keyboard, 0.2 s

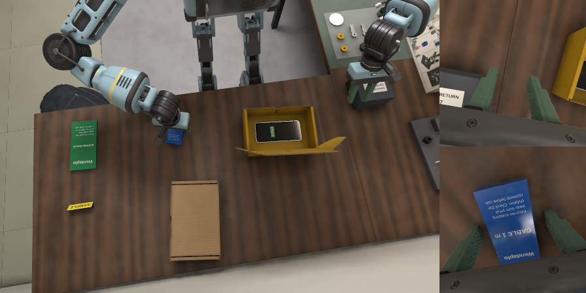R -146 995 335, 1 100 1, -99 0 13, 83. L 447 864 398, 4 90 -42, -99 -1 -13, 40. Base. Camera 1008, 1 96 26, 100 -1 0

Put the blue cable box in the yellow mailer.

R> f4
